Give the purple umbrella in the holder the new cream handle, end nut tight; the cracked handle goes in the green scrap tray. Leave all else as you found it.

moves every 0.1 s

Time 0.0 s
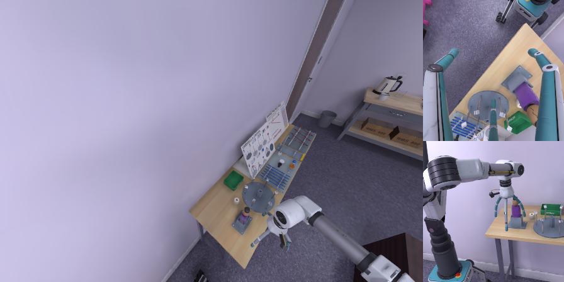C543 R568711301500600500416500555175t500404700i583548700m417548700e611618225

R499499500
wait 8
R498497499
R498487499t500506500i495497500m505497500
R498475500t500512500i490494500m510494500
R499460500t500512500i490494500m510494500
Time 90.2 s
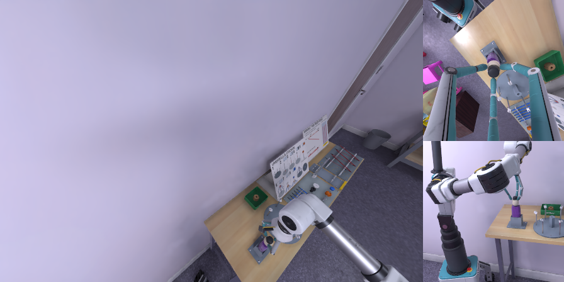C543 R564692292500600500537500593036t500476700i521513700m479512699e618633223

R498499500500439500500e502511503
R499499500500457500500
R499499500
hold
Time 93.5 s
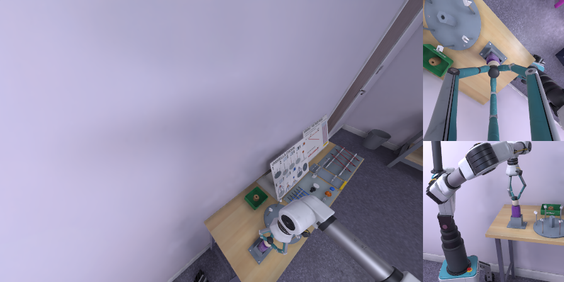C543 R564692292500600500426500432022t500484698i515509699m485508699e612614217

R499498499500566500500
R499498499500566500500
R498498499500566500500e491484495
R499498500500566500500m522487490
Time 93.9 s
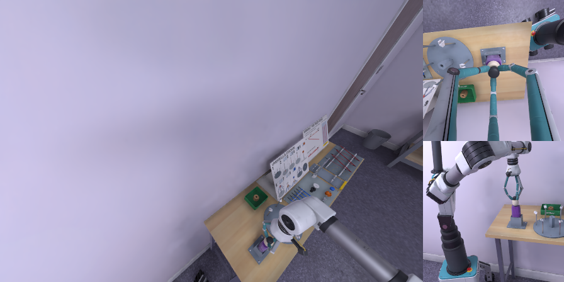C543 R564692291500600500400500508022t500484698i515509699m485509699e609608215

R498498500500562499500
R499498500500543499500
R499498500500521500500
hold
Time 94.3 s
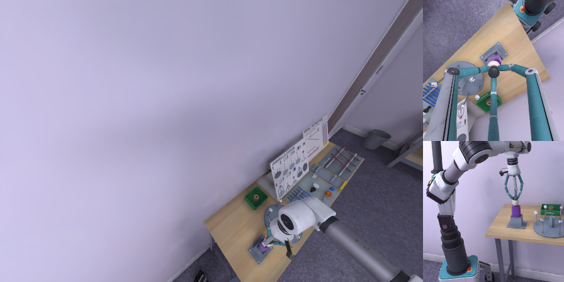C543 R564692292500600500415500553022t500484698i516509699m485509699e606603215

hold
hold
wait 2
R498498499i476489490m521485490
hold
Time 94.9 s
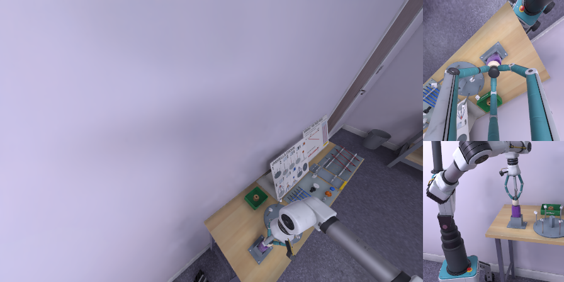C543 R564692292500600500415500553022t500484698i515509699m485509699e606604215

R498497499
Rt500514495i480490492m518488492
Rt500511497i484492494m514490494
hold
Rm515490494
Rt500506498i492496497m508495497
R498498500500498500500t500501500i500500501m501500500
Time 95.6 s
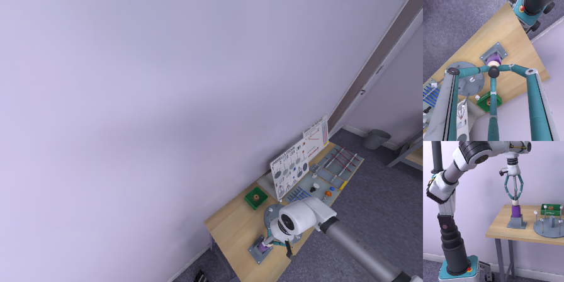C543 R564692291500600500415500553023t500483699i516509699m484509699e606604214

R498498500500495500500t500499500i501500500m499500500
R498498500500490500500t500499500i501501500m499501500
R499499500500478500500t500498499i501501499m498501499e504505500
R499499499500461500500t500498500i502501500m498501500
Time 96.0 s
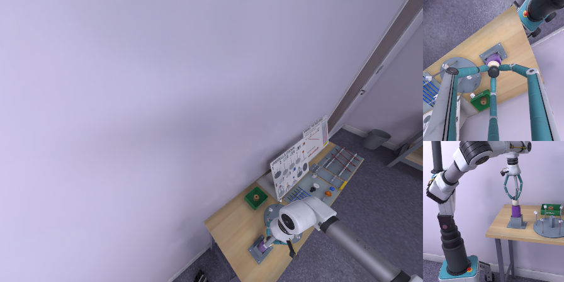C543 R564692292500600500407500537028t500480699i517511699m482510699e606605215

R498499499500447500500t500497500i502501500m498501500
R498499500500440500500t500497500i502501500m498501500
R499499500500437500500t500497500i502501500e511519503
R499499500500435500500m499501500
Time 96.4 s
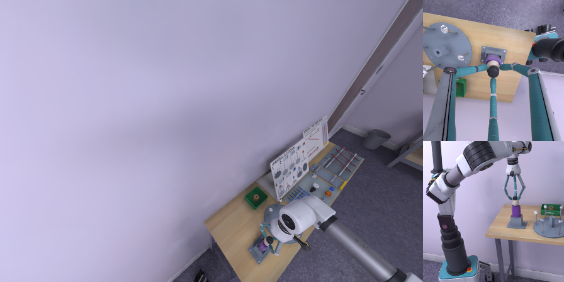C543 R564692292499600500407499464034t500477699i520512699m480511699e610610216

R498499499501435499500t500499501
R498499499500435500500e508515502
R498499500500435500500
R499499500500435500500
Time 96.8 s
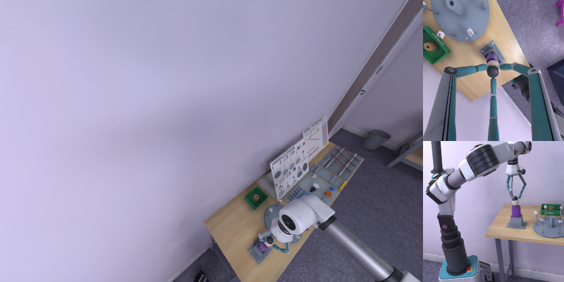C543 R564692292500600500463500407035t500476700i520512699m480512699e612615218

R499499500500435500500
R499499499500435500500e508516501
R498499499500435500500
R498499500501435500500
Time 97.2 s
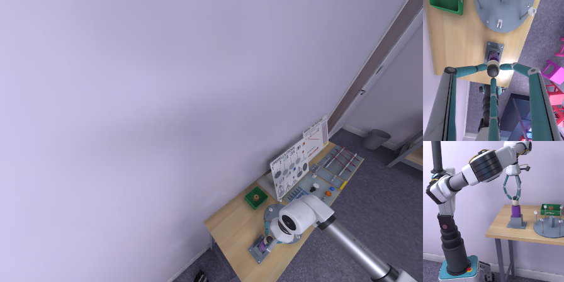C543 R564692292500600500542500409035t500476700i520512699m480512699e615621219

R498499500500435500500e505514503
R499499500500435500500
R498499500500435500500e505513502
R498499500500435500500
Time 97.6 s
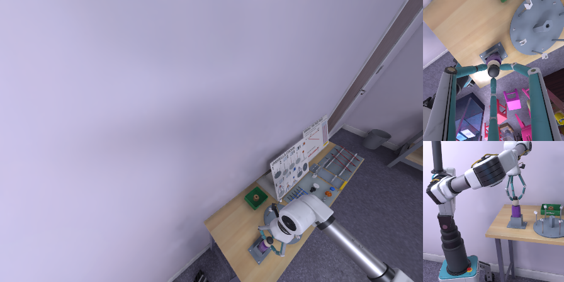C543 R563692291500600500595500468035t500476700i520512699m480512699e616626221

R498498500500435500500e504511502
R499499500500435500500
R499499500500435500500
R499499499500435500500e504513501
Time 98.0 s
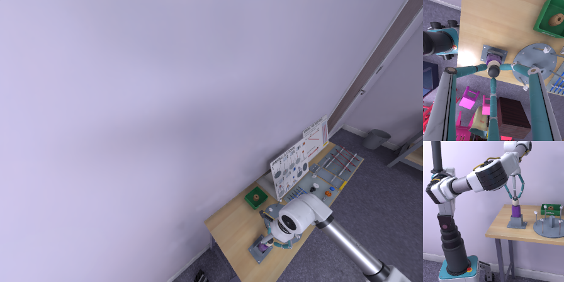C543 R564692292500600500588500547035t500476700i520512699m480512699e617630223

R498499499500435500500
R498499500500435500500
R498499500500435500500e503512502
R499499500500435500500
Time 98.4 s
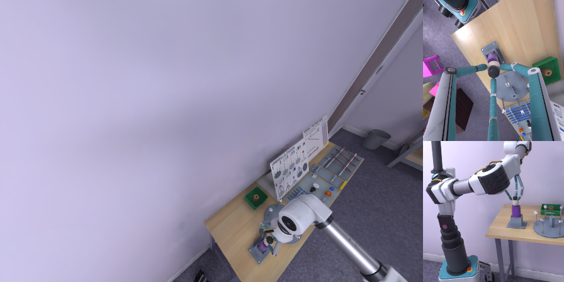C543 R563692292500600500527500596035t500476700i520512699m480512699e618634223

R499499500500447500500
R499499500500469500500
R498499500
hold
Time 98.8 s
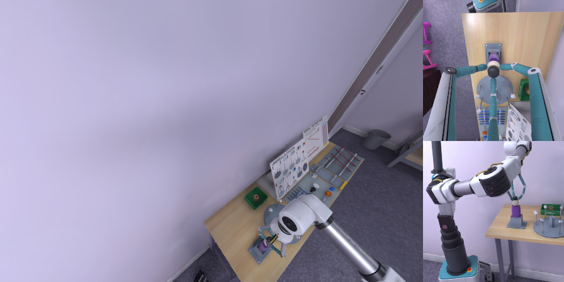C543 R563692291500600500490500599035t500476700i520512699m480512699e618636224

hold
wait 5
R498499499500501500500t500505500i497498501m503498501
R498499499500503500500e500497497
R499499500500504499500t500506500i496497500m504498500e500496497
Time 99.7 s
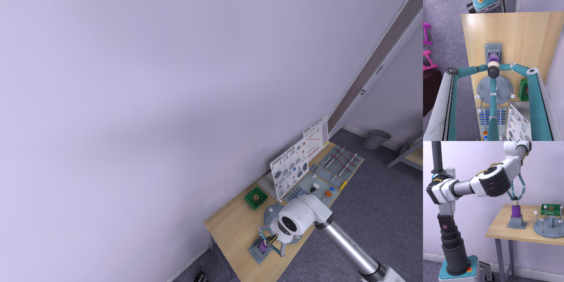C543 R563692291500600500491500600029t500480700i518511700m482510700e618636224

R499499500500504499500t500502499e501499497
R499500500500507500500t500507498i491495497m509495497e501501498
R499499500500512500500t500512496i484491494m516490494
R499499500500526500500t500517495i479488492m521488492
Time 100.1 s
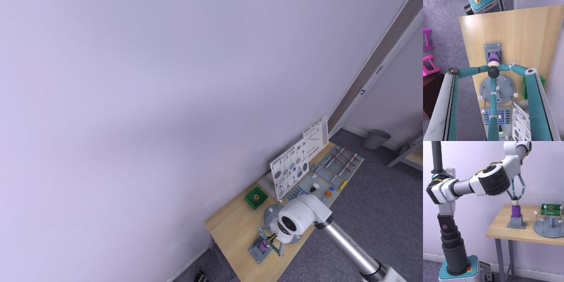C543 R563692291500600500500500600023t500483699i516509699m484509699e618634224

R498499500500540500500i479489492m520488492
R498499500500553500500t500516494i478489491m519487492
R498498500500561500500m519486492e499491495
R499499500500564500500
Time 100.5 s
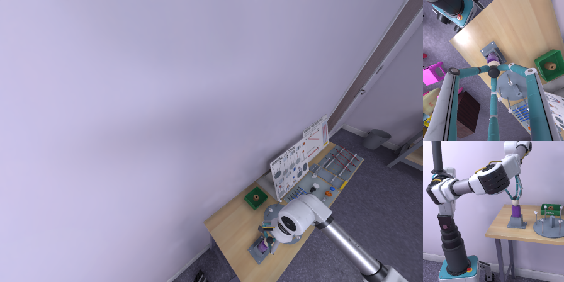C543 R563692291500600500556500583022t500484698i516508699m485510699e618633223

R499498499500565499500t500517494i476488490m521485490
R499499499500566499500i475488490m522485490e499491494
R498499499500566500500
R499498499500566500500e498487492
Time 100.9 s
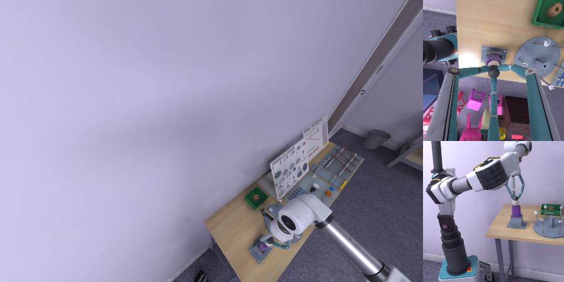C543 R564693292500600500599500516022t500484698i516508699m485509699e617629222

R499499499500565500500
R499498500500566499500
R499498499500566499500i475489490m521484491
R499499499500566500500e497490495
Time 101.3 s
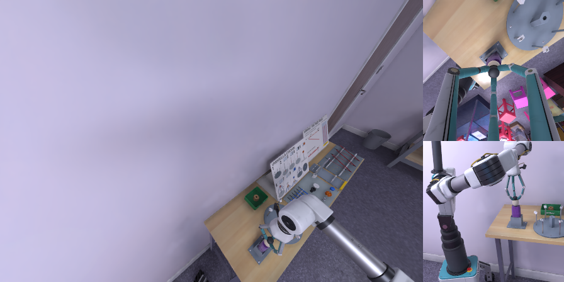C543 R564692292500600500579500438022t500484698i516508699m485509699e616624220

R499499499500565500500
R498498499500565500500e496487494
R498498499500565500500
R498499499500566500500
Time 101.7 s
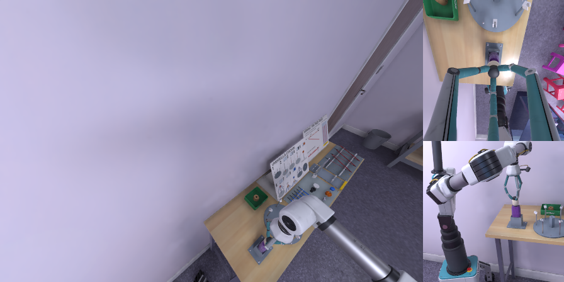C543 R563692291499600500509500400022t500484698i515509699m484509699e614619218

R498499499500566499500e495486495
R498498500500566499500
R498498500500565500500
R499499500500565500500e493486496
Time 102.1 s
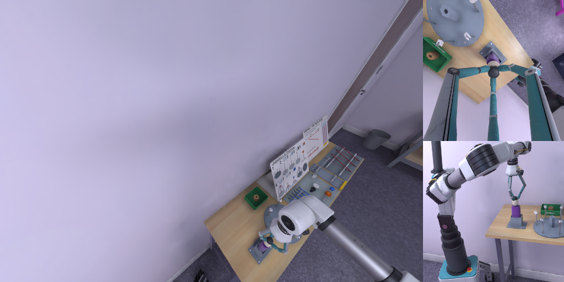C543 R564693292500600500433500425022t500484698i515509699m484509699e612615217

R499499499500566500500
R499499500500566500500i477487490m523485490
R498498500500566500500e492485495
R499498500500565500500
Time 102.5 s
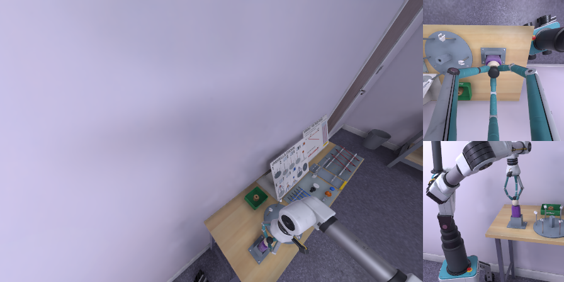C543 R564693292500600500400500498022t500484698i515509699m484509699e609609216

R498498500500562500500
R499499500500543500500
hold
R499498500500506500500
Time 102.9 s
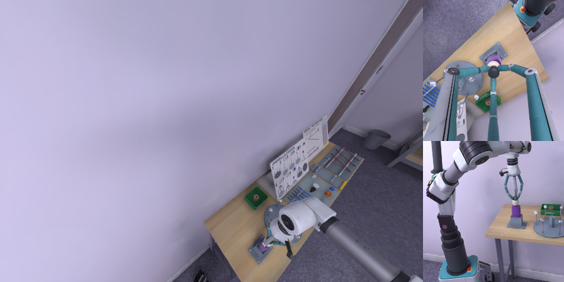C543 R564693292500600500415500552022t500484698i515509699m484509699e606604215

hold
hold
R498498499500499499500t500513496i482491493m517489493
R498498499500497499500t500504499i494497498m506496498
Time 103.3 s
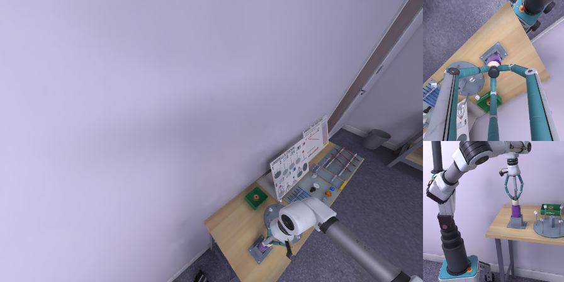C543 R564692292500600500415500553022t500484698i515509699m484509699e606604215

R498498500500492500500t500499500i501500500m499500500
R498499500500485500500t500499500i501500500m499501500
R499499500500470500500t500499500i501501500m499501500e506509501
R498499499500454500500t500498500i502501500m499501500
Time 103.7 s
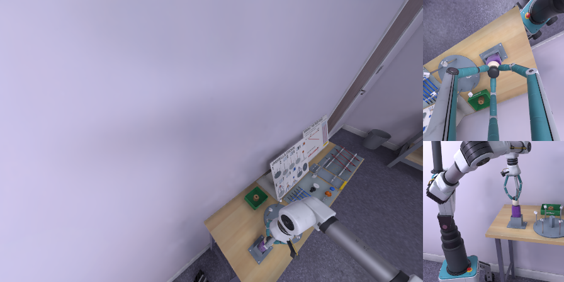C543 R564692292500600500407500537027t500481699i517510699m482510699e607606215

R498499500500442500500t500497500i503502500m498502500
R499499500500437500500t500497500m498502500e511519503
R499499500500436500500i502501500
R499499499500435499500t500498500
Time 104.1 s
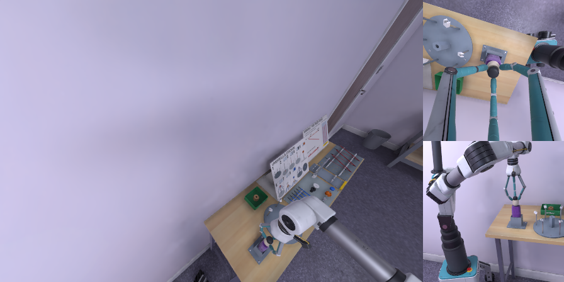C543 R564692292499600500411500454034t500478699i520512699m480512700e611611216

R498499499500435500500m499500500e508516503
R499499500500435500500i501500500
R498499500500435500500t500499500
R498499500500435500500e508516502
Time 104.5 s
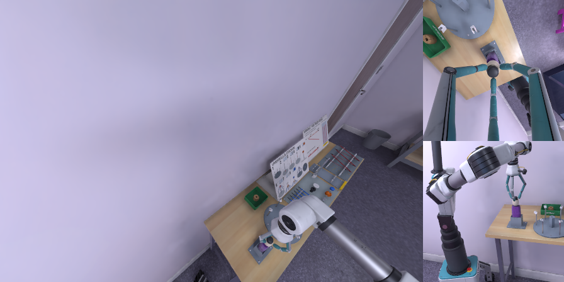C543 R564692292499600500472500404036t500476699i521512699m479512700e613617218

R499499500500435500500
R498499500500435500500
R498499499500435500500e506514502
R498499500501435500500
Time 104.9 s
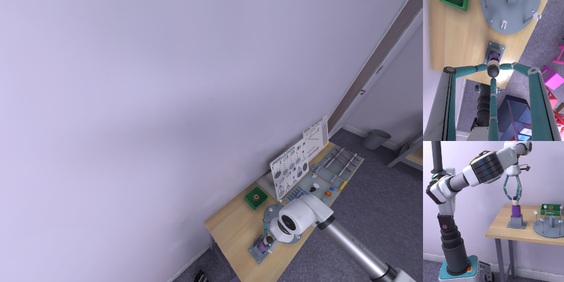C543 R564693292499600500551500414036t500476699i521512699m479512700e615622220

R499499499501435500500
R499499500500435500500e506514501
R499499500500435500500
R498499500500435500500
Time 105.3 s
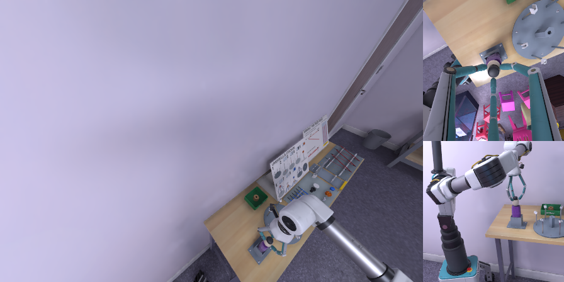C543 R563692291499600500597501478036t500476699i521512699m479512700e616626220

R498499500500435500500e504511502
R499499499500436500500
R498498500500436500500
R498499499500435500500
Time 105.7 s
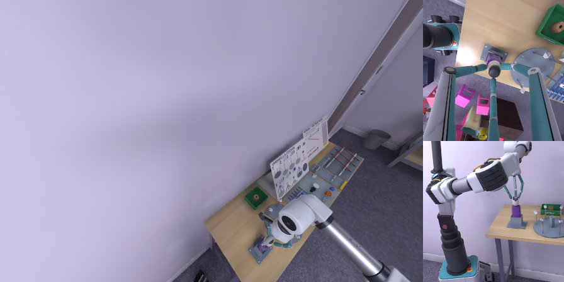C543 R564692292500600500584500555036t500476699i521512699m479512700e617631222

R499499500500435500500e503512502
R499499500500435500500
R498499500500435500500
R498500500500439500500e503511501
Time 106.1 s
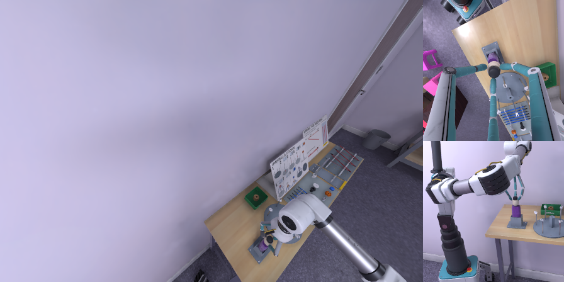C543 R564693292500600500518500598036t500476699i521512699m479512700e618635224

R499499500500457500500
hold
R498498499
hold
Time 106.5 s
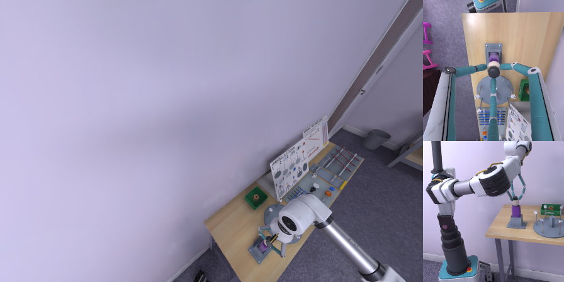C543 R564693292500600500490500599036t500476699i521512699m479512700e618636224

hold
R498499500500501500500t500502500i498499500m503499500
R498499500500503500500t500504500i496498500m505498500
R498499500500504499500i496498500m505498500
R499499500500505499500t500504500i496498500m504497500
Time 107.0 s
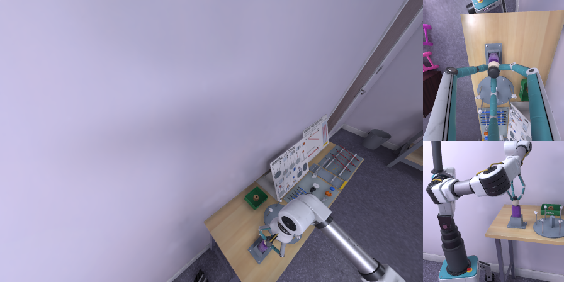C543 R563693292500600500492500600030t500479699i518510699m482511700e618636224

R499499500500507500500t500504501i496498500
R499499499500512500500t500499500i499500499m501499499
R499499499500526500500t500505498i492496497m509495497
R498499499500540500500t500511495i484492494m517490493e500495496
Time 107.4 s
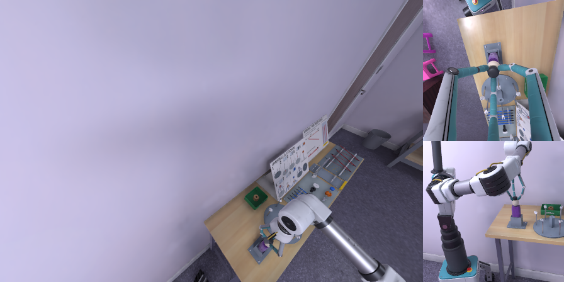C543 R564693292500600500509500600025t500481699i516509699m484510699e618635224

R498499500500553500500t500515495i479489492m521487492
R499498500500560499500t500511497i483491494m516489494e499489494
R499498500500564499500i483492494m515489494
R498498499500566500500t500511497i482492494m515488494
